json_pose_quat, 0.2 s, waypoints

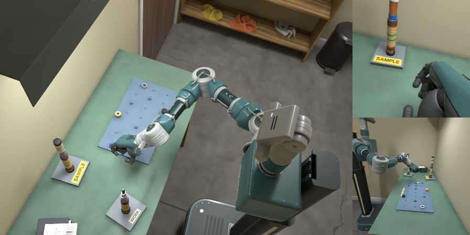R 555 -42 104, 12 38 -92, 95 -31 0, 21, tips 16 22 107, 17 72 107, 7 43 74, -10 40 66, -22 40 59. Camera 335 460 1332, 3 -52 -85, -97 -22 10
{"arm": {"position": [0.555, -0.042, 0.104], "rotation": [0.121, -0.792, -0.576, -0.162], "gripper": 0.021, "thumb": [0.016, 0.022, 0.107], "index": [0.017, 0.072, 0.107], "middle": [0.007, 0.043, 0.074], "ring": [-0.010, 0.040, 0.066], "little": [-0.022, 0.040, 0.059]}}

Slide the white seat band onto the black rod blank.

{"arm": {"position": [0.583, -0.110, 0.047], "rotation": [0.088, -0.880, -0.430, -0.183], "gripper": 0.020, "thumb": [0.016, 0.023, 0.107], "index": [0.016, 0.072, 0.107], "middle": [0.007, 0.044, 0.073], "ring": [-0.010, 0.041, 0.066], "little": [-0.021, 0.040, 0.058]}}
